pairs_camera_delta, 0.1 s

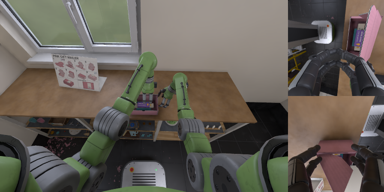R 137 38 863, -34 55 77, -1 81 -59, 79, tips 18 -48 146, 18 48 146, -18 48 146, -18 -48 147. L 21 28 673, 0 74 67, 1 -67 74, 0, tips 19 7 147, 18 -6 147, -18 -6 146, -18 7 146. Base. Head 0 54. Camera 1628, 0 -58 -81

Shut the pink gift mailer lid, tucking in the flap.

R: position x=+0 y=-1 z=+2 rotation rx=-0.1 ry=+0.0 rz=+0.1 grip=+1 thumb thumb_x=+0 thumb_y=+0 thumb_z=+0 index index_x=+0 index_y=+0 index_z=+0 middle middle_x=+0 middle_y=+0 middle_z=+0 ring ring_x=+0 ring_y=+0 ring_z=+0 | L: position x=+0 y=-1 z=+3 rotation rx=-0.1 ry=-0.1 rz=-0.1 grip=+1 thumb thumb_x=+0 thumb_y=-4 thumb_z=-2 index index_x=+0 index_y=+6 index_z=-3 middle middle_x=+0 middle_y=+5 middle_z=-2 ring ring_x=+0 ring_y=-5 ring_z=-2 | base forward=+0 left=+0 turn_left=+0.0
